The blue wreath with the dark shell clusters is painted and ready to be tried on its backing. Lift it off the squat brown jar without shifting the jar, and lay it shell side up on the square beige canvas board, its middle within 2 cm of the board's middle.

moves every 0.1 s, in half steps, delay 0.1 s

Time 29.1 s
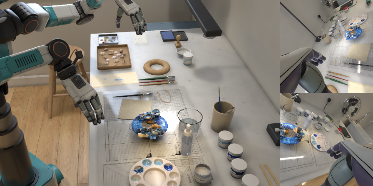C536 R457674461500600500578500438093t515490622i521603619m504605623r487605619l472601598e375620421 L487653571500600500421500562093t515510622i521397619m504395623r487394619l472398598e428660631

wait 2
Li501500500r500508502l500502501
Li502500500m501500500r500536501l501519507
Li502500500m502500500r501558485l504543503
Lr503560464l509560482
Lr504538462l509548467
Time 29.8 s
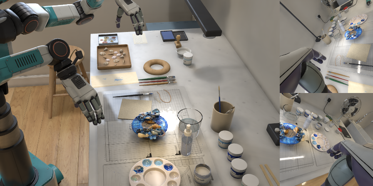C536 R457674461500600500578500438093t515490622i521603619m504605623r487605619l472601598e375620421 L487653571500600500421500562093t515510622i523397619m505395623r487443615l474430605e428660631

Lr503515473
Lr501502490l502505487
Lr500501495l502502497
Lr500501497l501501498e504504496
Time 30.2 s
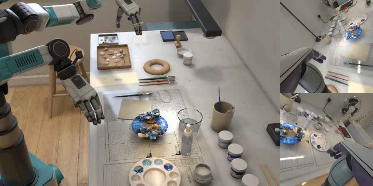C536 R457674461500600500578500438093t515490622i521603619m504605623r487605619l472601598e375620421 L487653571500600500421500562093t515510622i523397619m506395623r491467581l481467574e428660631

Le509516489
R500498500 L499498501e514522482
L499498501l501500499e514524479
Ll501500499e515524478
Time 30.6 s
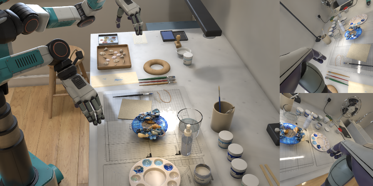C536 R457674461500600500578500438093t515490622i521603619m504605623r487605619l472601598e375620421 L487653572500600500421500562093t515510622i523397619m506395623r491468579l481468572e431664628

Le517524477
Le515520478
hold
hold
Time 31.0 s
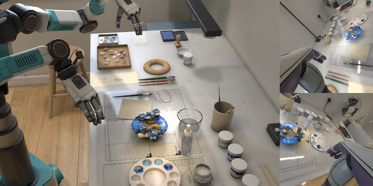C536 R457674461500600500579500438093t515490622i521603619m504605623r487605619l472601598e375620421 L487653571500600500421500562093t515510622i523397619m506395623r491469579l482468571e433668624

hold
L501506480492504491500t500496500i500503501m500503500e490512501
L505512458487508482500t500493500i500506502m500507500e481524503
R499500501 L509520438484512479500t500490500i500509503m500510500e485528498
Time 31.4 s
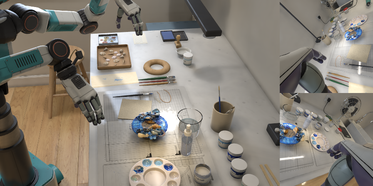C536 R457674461500600500578500438093t515490622i521603619m504605623r487605619l472601598e375620421 L488654568504600496423506564093t515508622i523398620m506397623r491469579l482468571e432670624

L513526421483516481500t500490500i500508502m500511500
L516530413481518482500t500489500i500509502m500511500e500540473
R500498500 L517528409481518482500t500495500i500504501m500505500e506542465
L519528408485520486500t500497500i500503501m500505500
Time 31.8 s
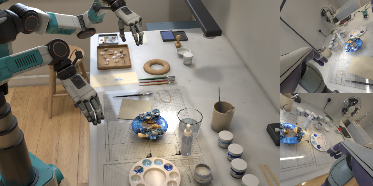C536 R457674461500600500579500438093t515490622i521603619m504605623r487605619l472601598e375620421 L492660550517597483433524570070t515495622i523409623m506410623r491469579l482468571e432678620

L519530408490520492500t500499500i500504500
L519528405496518496500t500498500
L519528405499518499500t500501500i501500500r500500499
L520528406503518503500t500493500i500503501m500504500r500501498l501500499e552472462
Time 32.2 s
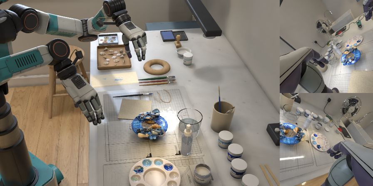C536 R457674461500600500579500438093t515490622i521603619m504605623r487605619l472601598e375620421 L496667529518595475445531578064t515493622i523413623m506413623r491469579l482468571e439674615

L522528408507518505500t499500500i500501500m501500500r500500499l501500500e557484441
L523526406510518505500t500498500i500502500m500501500e558500415
L522526405512518508500t500502500i500499500m500498500e555512397
L521526403514518506500
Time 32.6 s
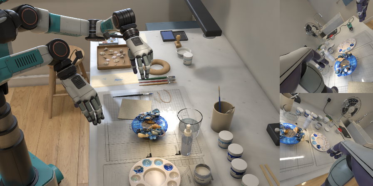C536 R457674461500600500578500438093t515490622i521603619m504605623r487605619l472601598e375620421 L501674506509598481457521588061t515491622i524414623m506415623r491469578l482468571e451673598

L521528403515520505500
L521526403515520505500
L519528405515518505500
L519534408515518505500
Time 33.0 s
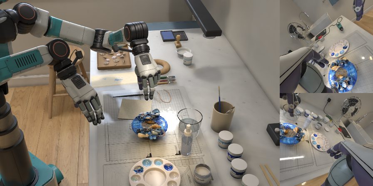C536 R457674461500600500578500438093t515490622i521603619m504605623r487605619l472601598e375620421 L505680488503599490468510594063t515492622i524413623m506414623r491469578l482468571e459673573

L519542413517516504500
L514546428517510504500
L508546447515504502500
L506538465511500501500
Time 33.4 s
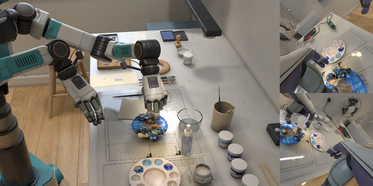C536 R457674460500600500578500438093t515490622i521603619m504605623r487605619l472601598e375620421 L509690471499600503477497597063t515492622i524413623m506414623r491469578l482468571e461669553

R500498500 L507528475
L505514485503500500500
L500504494
L499498499
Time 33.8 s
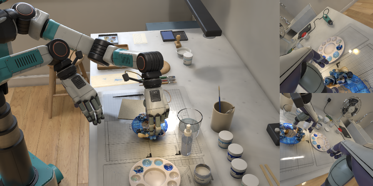C536 R457674461500600500578500438093t515490622i521603619m504605623r487605619l472601598e375620421 L510695467498600507477493597063t515492622i524413623m506414623r491469578l482468571e460669548

hold
L501502501
L500520506
L500536506499502499500
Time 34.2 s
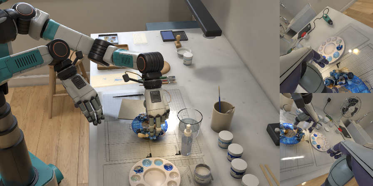C536 R457674461500600500578500438093t515490622i521603619m504605623r487605619l472601598e375620421 L510695466498600507477493597063t515492622i524413623m506414623r491469578l482468571e460670549

L500538503
L499530501
L499524501
L500516500
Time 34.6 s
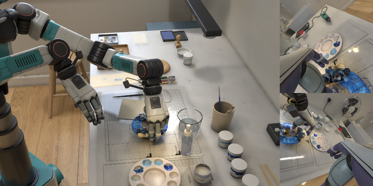C536 R457674461500600500578500438093t515490622i521603619m504605623r487605619l472601598e375620421 L510704467499600507478493597063t515492622i524413623m506414623r491469578l482468571e459673550

hold
Lt500499500
hold
Lt500495500m500504500
Lt500492500i500503500m500507500
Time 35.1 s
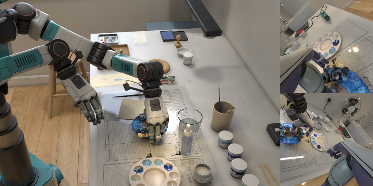C536 R457674461500600500579500438093t515490622i521603619m504605623r487605619l472601598e375620421 L510704467499600507478493597063t515492622i524413623m506414623r491469578l482468571e459673550

Lt500489500i500507500m500510500
Lt500489500i500509500m500511500
Lt500491500i500508500m500499500
L499504501t500504499i500508499
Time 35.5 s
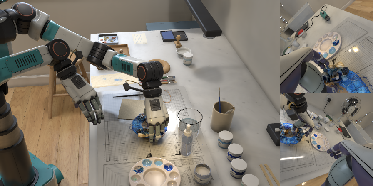C536 R457674461500600500579500438093t515490622i521603619m504605623r487605619l472601598e375620421 L510704467499600507478493597052t515487622i524421623m506420624r491469578l482468571e459673549

Lt501500500i500496500m500505499
Lt501495499i500498500m500508499r500501497l501500498
Lt501488499i499500500m500509498r500501496l502501496
Li499503500r500501496
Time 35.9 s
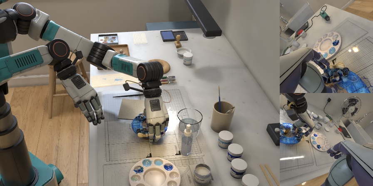C536 R457674461500600500579500438093t515490622i521603619m504605623r487605619l472601598e375620421 L510704467499600507478493597052t515487622i524420623m506420623r492469576l482468568e459673550

L499500501t501487498i500505499m500509498r500501496l502501496
L499496501499500501500t501488498m500510498r500501496l501501496
L500488500r500501496l501501496
L500480500r500501496l501500496
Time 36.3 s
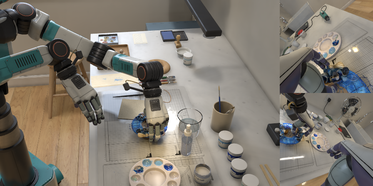C536 R457674461500600500579500438093t515490622i521603619m504605623r487605619l472601598e375620421 L510704467498600506478493597050t515486622i524422623m506421623r492470572l483470563e459673550

L499472501i499503500r500501496l501500497
L499468501r500501496l501500497
L500474500r500501496
L501488501
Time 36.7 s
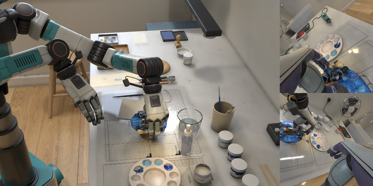C536 R457674461500600500578500438093t515490622i521603619m504605623r487605619l472601598e375620421 L510699467498600506478494597050t516486622i523421623m506421623r492471568l483470559e460671549

Lt499489498r500500496l500499499
hold
hold
hold
